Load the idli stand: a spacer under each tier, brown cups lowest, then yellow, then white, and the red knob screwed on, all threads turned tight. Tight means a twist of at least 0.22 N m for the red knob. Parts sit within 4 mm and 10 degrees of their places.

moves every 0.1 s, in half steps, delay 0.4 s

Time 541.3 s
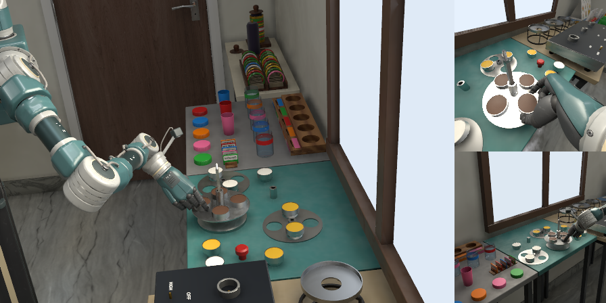C527 R462721603545585529547505412029t515515624i515574625m507545562r490542556l478542551e410661535

Rt500494500i500510500m500499504r500500503l500499503
Rt500497500i500511500m500499506r500499504
Rt501500500i501509499m500500506r500498508l501498506
Rm500500506l501499504
Rm500500505l500500503
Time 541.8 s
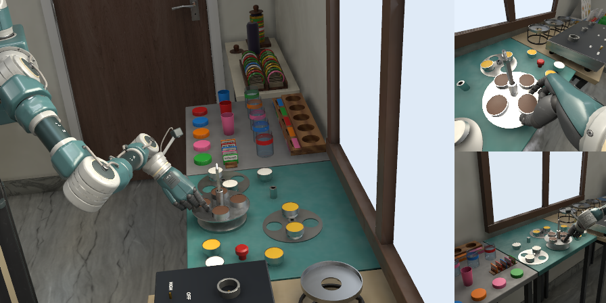C527 R462721603545585529547505412034t514512624i515576626m507545562r490542556l478542551e410661535

Ri499498500m500499504r500500502l500500502
Ri499496501m500500503r500500502l501499502
Rl501499502
hold
hold
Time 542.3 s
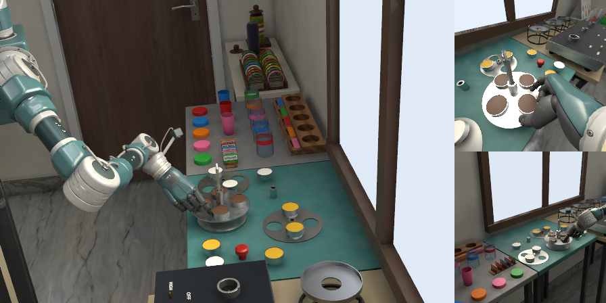C527 R462721603545585529547505412041t515510624i516587625m507544571r490540564l478540557e410661535

R493484499495500498500
R488470495491498496500t500502500i500498500
R487450489491494496500t500508500i500493500
R494444480496486500500t500511500i500489500
R521448466497478504500t500502500i500496500
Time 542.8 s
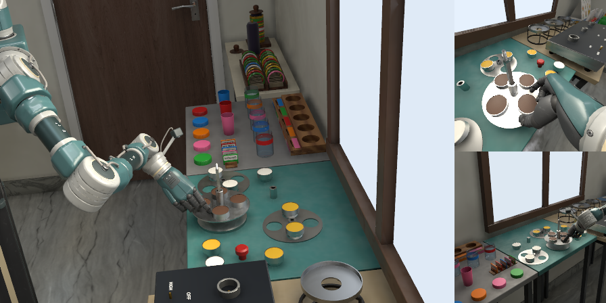C527 R462721603545585528547505412039t515510624i515584626m507544574r490540566l479539559e410661535

R550464453497468506500t500505499i501495499m500500499r500500499
R582476441493454508500t500499500i500496500m499500500r501500500
R603482437491442509500t500503500i500496500
R619488447490436507500t500503500
R625496464489432508500t500505500i500496499e510460493
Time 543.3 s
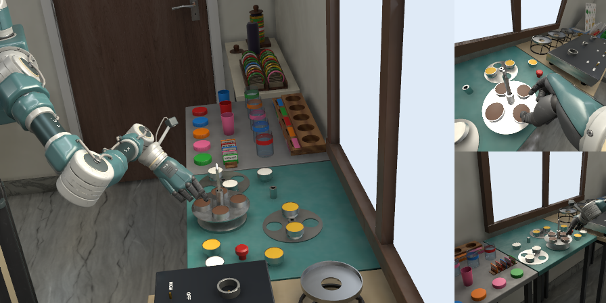C527 R463710597542586529556500417027t515517624i515576626m507544574r490540566l479539559e409654529

R625506484488434507500t500501500i500499500r499500500e533488519
R621510498488438504500t500501500i500497500e549500537
R610514508489446501500i500501500e558508551
R602512510490454498500
R595516513490460498500
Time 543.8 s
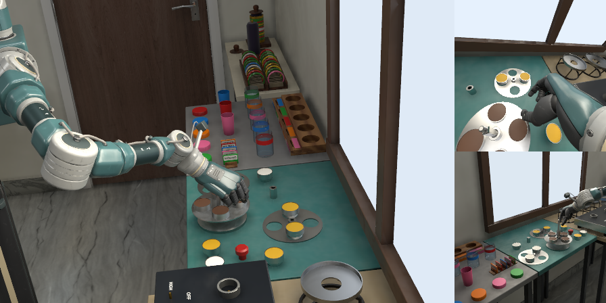C527 R490708585517592536590501456020t515522624i515571625m506544574r491540566l479539559e407637519

R585530516493468499500
R571546519495476498500
R541552517
R516544514
R500528509
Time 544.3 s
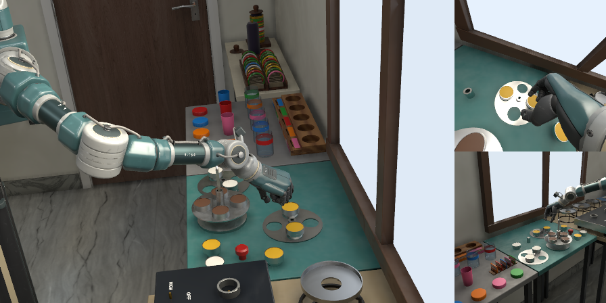C527 R516712586501595532600500496020t515522624i516571625m506544574r490540566l479539559e420638532

R497512506
R495504503
hold
hold
hold
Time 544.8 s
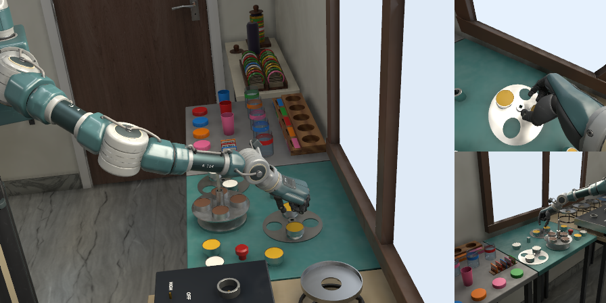C527 R524722589499595531600500504020t515522624i516571625m506544574r490540566l479539559e428646545

hold
hold
R496496502
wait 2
R494506505
R492516506
R493526508
R495526507
R495524507
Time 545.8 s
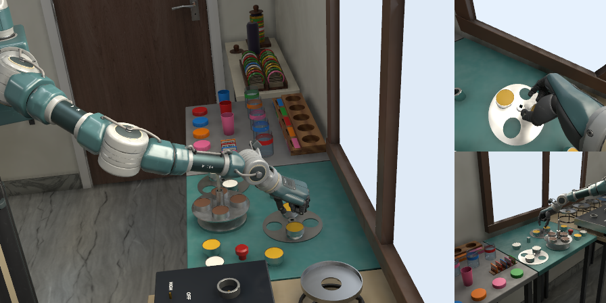C527 R524723589499595531600500504020t515522624i516571625m506544574r490540566l479539559e428646546

R497520506
R497518506
R497514506
R496512505
R496508505
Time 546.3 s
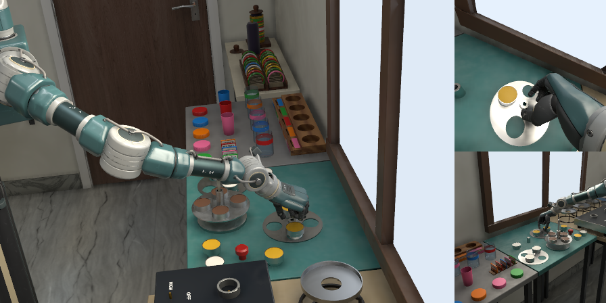C527 R523728590499595531600500504020t515522624i516571625m506544574r490540566l479539559e428649549

R495504503
hold
hold
hold
Rt500504500i500496500
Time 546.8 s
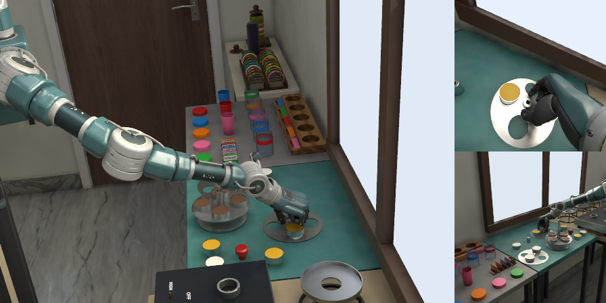C527 R524733591499595531600500504020t515522624i516571625m506544574r490540566l479539559e429652551

hold
Rt500504500
Rt499503500i499496500
Rt499503500i499496500
Rt500503500i500496500
Rt500504500i500495500
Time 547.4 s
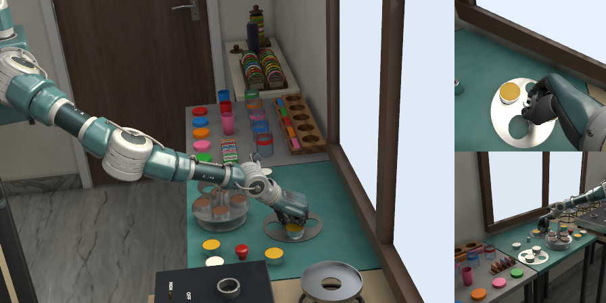C527 R523733591499595531600500504016t515525624i516568625m506544574r490540566l479539559e429652552

Rt500504500i500495500
Rt500499500i500499500
Rt501506498i501494498m501500499r500501499
R496498502t501513496i502488495m501500497r500500497l500500498
Rt502517495i503484494l501500497
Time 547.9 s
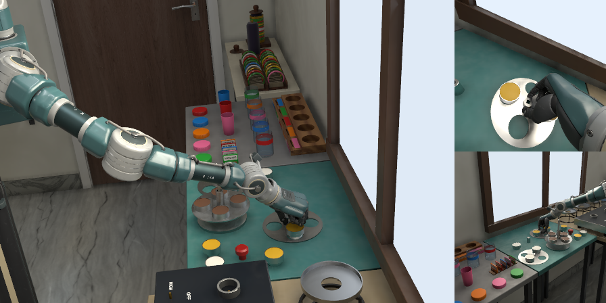C527 R523733591499595531600500504010t515529624i515564626m506544574r490540566l479539559e429652552

Rm500500497r500500497
Rt502516495i502485495m500500497r500500497l501501497
Rm500500497r500500497
Rm500500497r500500497l500500498
Rm500500497r500501497l500500498
hold
Rm500500497r500501497l500501498
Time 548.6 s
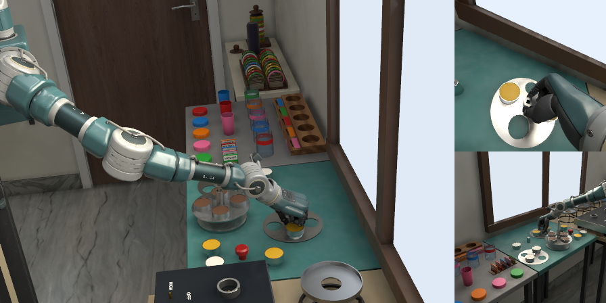C527 R524733591499595531600500504007t515530624i516562625m507544570r490540562l479539556e429652552

hold
Rm500500497r500501498l500501498
hold
R496492502
R496488502m500501499r500502499l500501500
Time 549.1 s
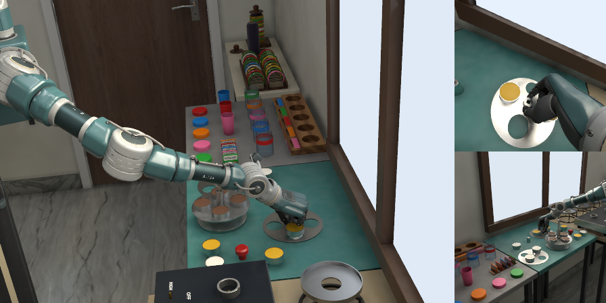C527 R524733591499595531600500504007t515531624i515562625m507544565r490541558l478540553e429652552

R496484502
R494484501
R494482501
R495482503
R496482502
R496482502
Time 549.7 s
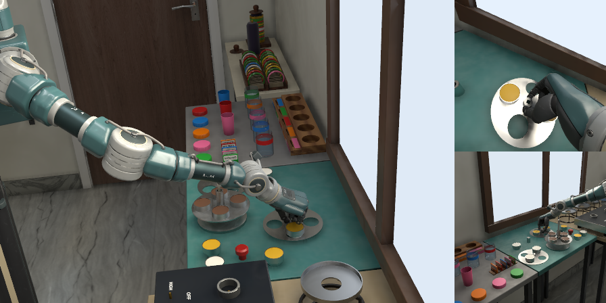C527 R524732591499595531600500504008t515531624i515562625m507545563r490543556l478542551e429651551

R496480502e503488496
R496476502e504486495
R496468502e503484492
R495458503e500482487
R494444501500498500500e499476480
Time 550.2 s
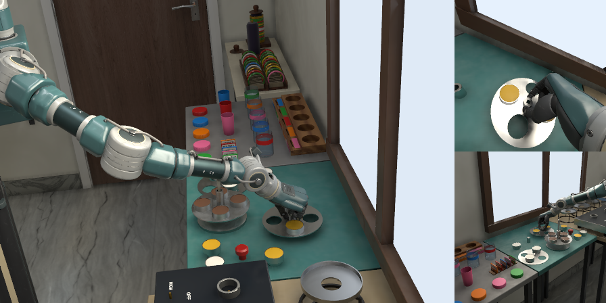C527 R523728591499595531600500504008t515531624i515562625m507545562r490543556l478542551e428649549

R492432502e496470475
R488422504500498500500e497464472
R483416507500496500500
R478412509
R473414509500496500500
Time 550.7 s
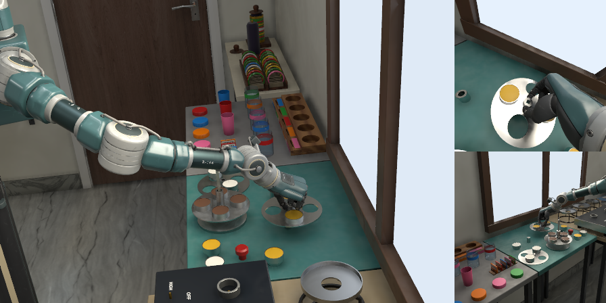C527 R523719591499595531600500505008t515531624i515562625m507545562r490543556l478542551e428644545

R470416511500496500500
R466420513500494500500
R459422517
R452430521501496502500
R444444523501496502500
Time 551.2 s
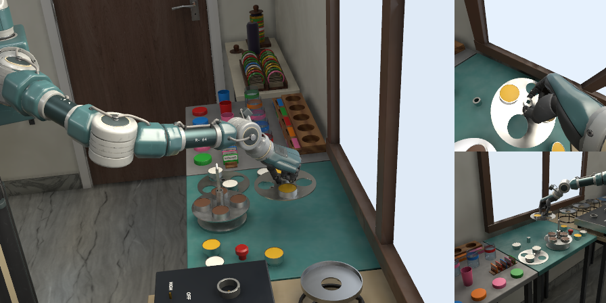C527 R519699593498595531600500507008t515531624i515562625m507545562r490543556l478542551e426635537

R441458524500496500500
R435474527500496500500
R431488532
R425500533499496503500
R424504531
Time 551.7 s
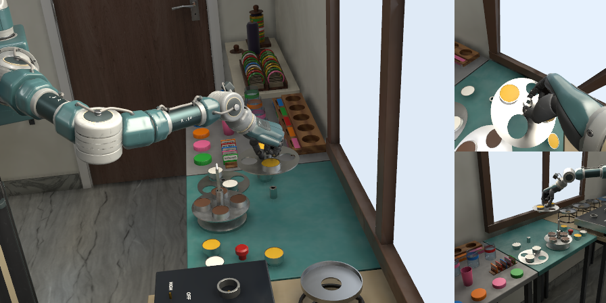C527 R508682597497595531599500511008t515531624i515562625m507545562r490543556l478542551e421629529

R429508524
R439510514500500500500
R455508508
R469504505
R482502505
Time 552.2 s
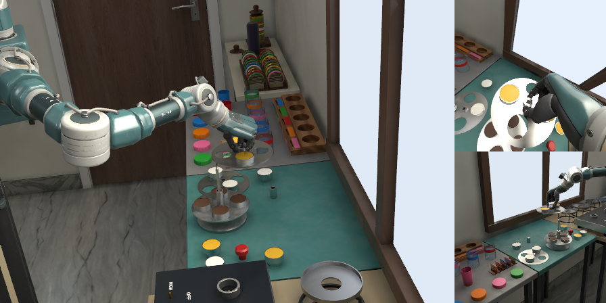C527 R491681604496595530599500513008t515531624i515562625m507545562r490543556l478542551e415627524

R492500502
hold
Rt501515495
hold
hold
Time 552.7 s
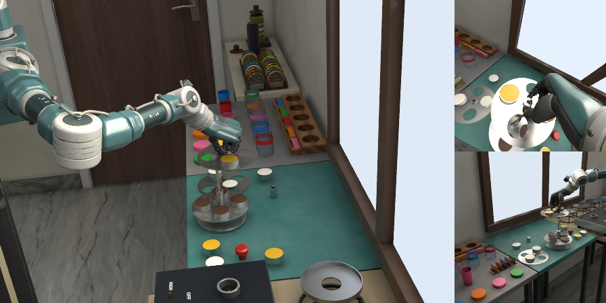C527 R483683606496595530599500513008t515531624i515562625m507545562r490543556l478542551e412627521

hold
hold
hold
hold
R498498501
hold
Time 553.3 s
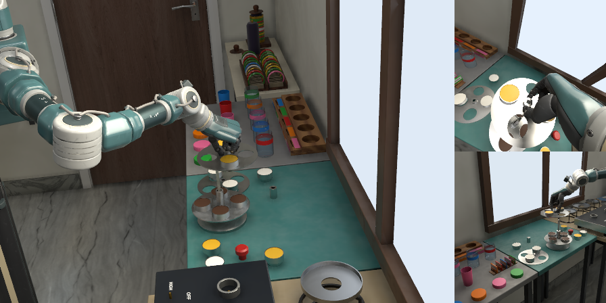C527 R483683606496595530599500513008t515531624i515562625m507545562r490543556l478542551e412627521

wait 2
R494498501
R489498501501500497500
R487500500
R484500499
R486502498
R487502500
R487502500500498500500
R485500501
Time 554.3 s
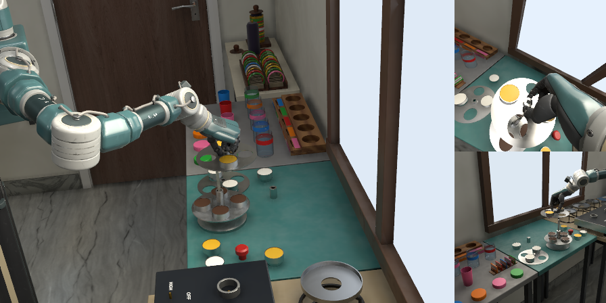C527 R482683606497595531599499513008t515531624i515562625m507545562r490543556l478542551e411627520

R484500499
R484500499
R486502498
R487502500
R487504500
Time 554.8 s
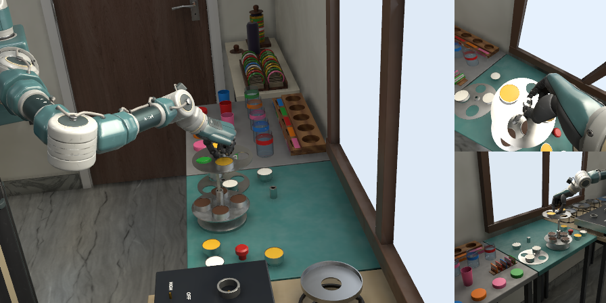C527 R479684605497595531599499514008t515531624i515562625m507545562r490543556l478542551e410626519

R487504500
R489506501
R492508502
R494510501
R496510500
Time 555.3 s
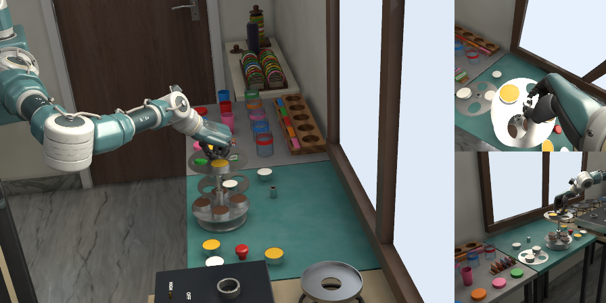C527 R476685605497595531599499514008t515531624i515562625m507545562r490543556l478542551e408626518

R498508501t500515496i503484495
R496508502
R496510502
R496510502e503496501
R498510501
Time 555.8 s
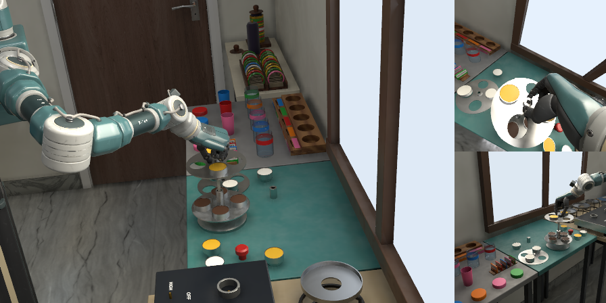C527 R475688605497595531599499514008t515531624i515562625m507545562r490543556l478542551e408627518

R498508501
R496510502t503516495
R496510502
R496510502
R497510499
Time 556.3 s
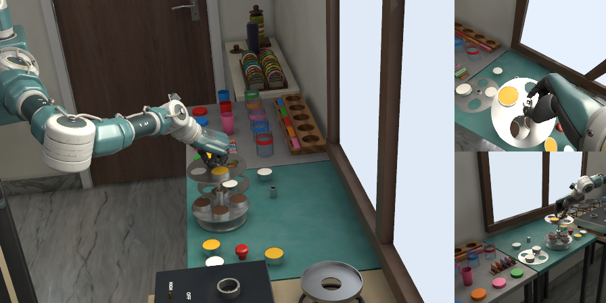C527 R475691605497595531599499514008t513530624i516562625m507545562r490543556l478542551e408627518

R498508501
R496508502
R496510502
R496510502
R496510502
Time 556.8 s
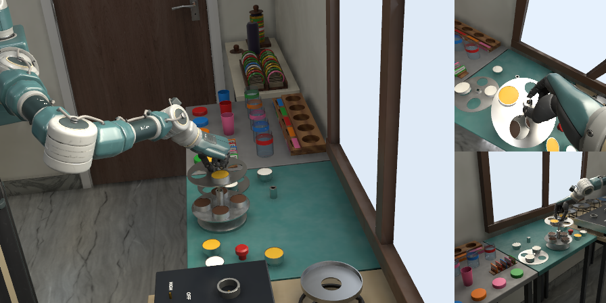C527 R475694605497595531599499514008t514530624i516562625m507545562r490543556l478542551e409628519

R496510502
R496510502
R496510502
R498510501t504516495
R498510501
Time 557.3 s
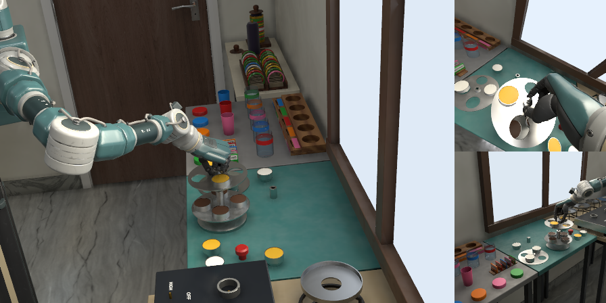C527 R475697605497595531599499514008t514531624i516562625m507545562r490543556l478542551e409629519

R496510502
R496510502
R496510502
R496510502
R496510502
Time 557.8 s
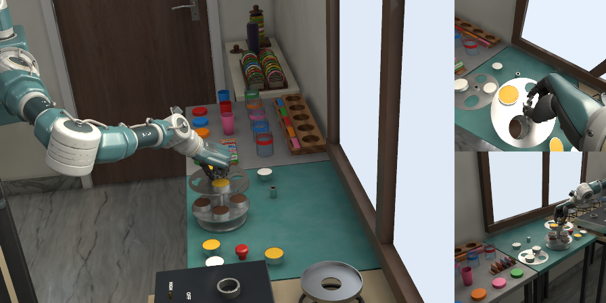C527 R475700605497595531599499514008t515530624i516562625m507545562r490543556l478542551e410630520

R496510502
R496510502
R496510502
R496510502
R496510502
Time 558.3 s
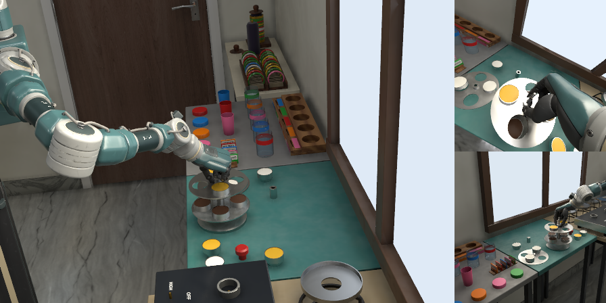C527 R475703605497595531599499514008t515531624i516562625m507545562r490543556l478542551e410631520

R496508502
R498506501
R498504501
R498504501
R496504502
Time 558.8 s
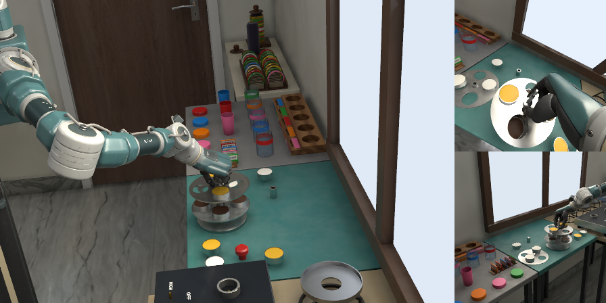C527 R475706605497595531599499514008t515531624i516562625m507545562r490543556l478542551e410632521

hold
R496500502
hold
hold
hold
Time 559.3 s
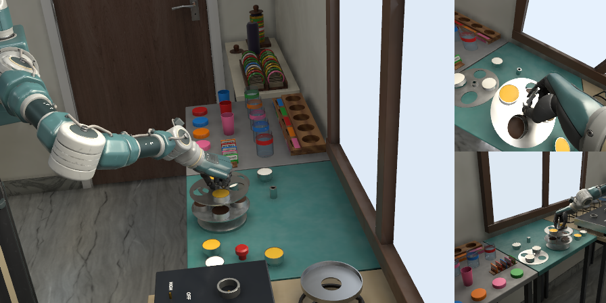C527 R475708605497595531599499514008t516531624i516562625m507545562r490543556l478542551e411633521

R498500501t502512496i501488496
Rt500504499i500496499
Rt500499500i500501500
Rt500499500
Rt500498500i500502500
Rt500498500i500502500
Rt500494500i500506500m500499502r500499501l500499501
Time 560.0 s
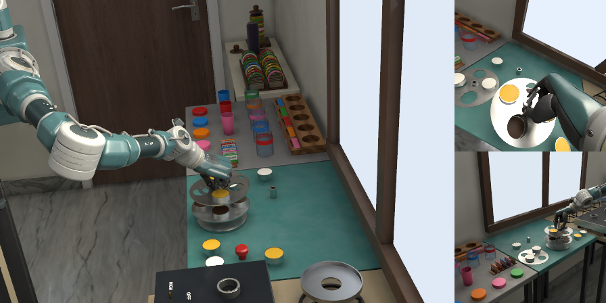C527 R475708605497595531599499514008t516530624i516562625m507545562r490543556l478542551e411633521

Rt500493500i500506500m500499506r500499502l500500503
Rt499493500r500498506l501498505
Rt499495500i499502500m499500506r500499504l501499503
Rm499500506r500499507l501498505
hold
Rt500501500m500500502
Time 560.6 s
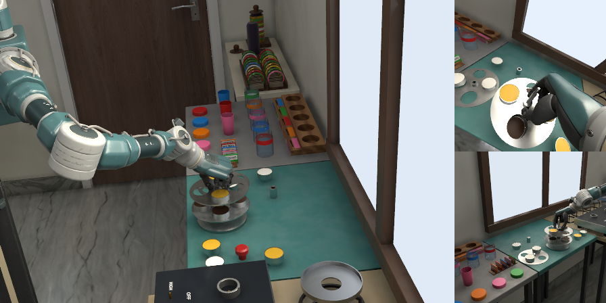C527 R475708605497595531599499514017t516524624i516569625m507544565r490542557l478541552e411633521

Rt500503500m500500502l500500501
Rr500500501l500500501
hold
Rt500502500
Rt500502500
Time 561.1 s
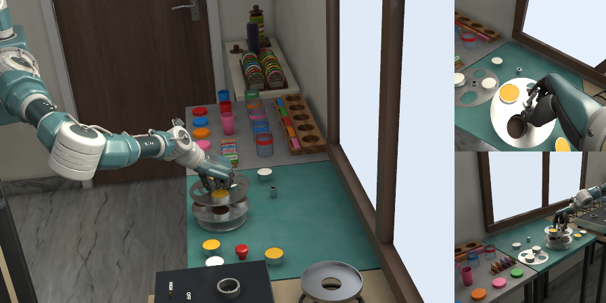C527 R475708605497595531599499514022t515520624i515571625m506544573r490541565l479539559e411633521

R500490496500498500500t500503500
R504474486
R512464471493488499500t500495500i500506500
R520466460485472497500t500488500i500512500
R529474451477456494500t500487500i500512500
R531482452473446492500t500491500i500508500
R530490455473442487500
R527496457473440483500
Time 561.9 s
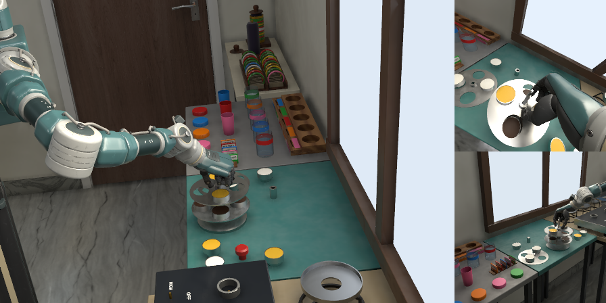C527 R476705602496595529599499517021t515522624i515572626m506544574r490541566l479539560e409630520

R525500457474440480500
R523502458475440477500
R523504458478440475500
R524508456482440474500
R527512452483442473500
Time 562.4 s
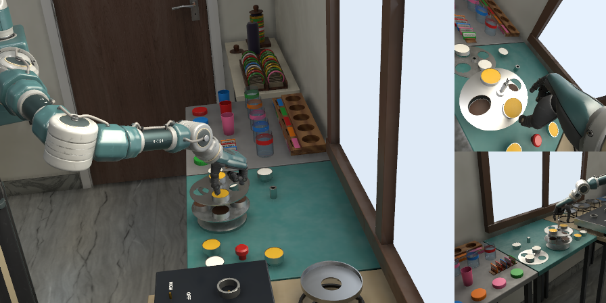C527 R484701589496600506582500557040t515509624i515584626m506544574r490541566l479539560e409626519

R527516448487442471500e501506502
R535522438491448473500
R549532422494464480500
R556546417496480488500
R554554422
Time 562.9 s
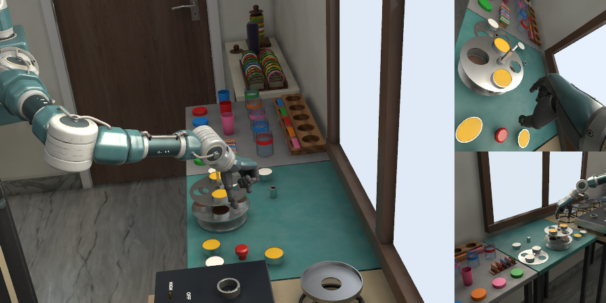C527 R492703577518598492544500590040t515509624i515585626m506544574r490541566l479539560e409627519

R539552441
R522542464
R508528485
R502514495
R499504498
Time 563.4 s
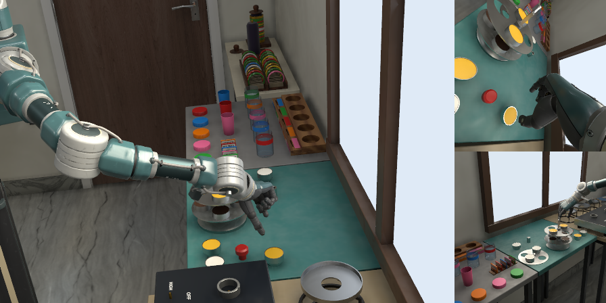C527 R505712558533594494518499598040t515509624i515585626m506544574r490541566l479539560e413634524

hold
hold
hold
hold
hold
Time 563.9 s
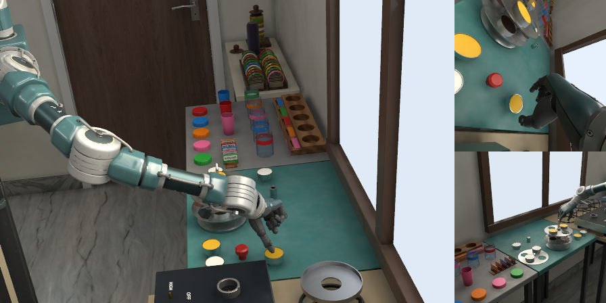C527 R508719553534594494518500598040t515509624i515585626m506544574r490541566l479539560e417639528

R496514502500498500500
R496530502
R497542504
R498538501t500504500i500498500
R496532502t500506500i500496500e514518522
R496522502i500496500
Rt500504500i500495500
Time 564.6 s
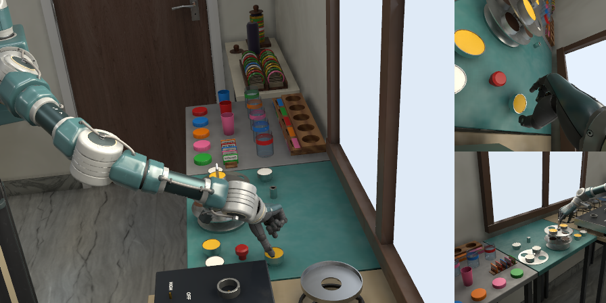C527 R508723553533594494517500598040t515509624i515585626m506544574r490541566l479539560e417642530

Rt500503500i500495500
Rt500503500i500495500
Rt500504500i500495500
Rt501500500i500498500
Rt501505499i501495499m500500499r500500499l500500499
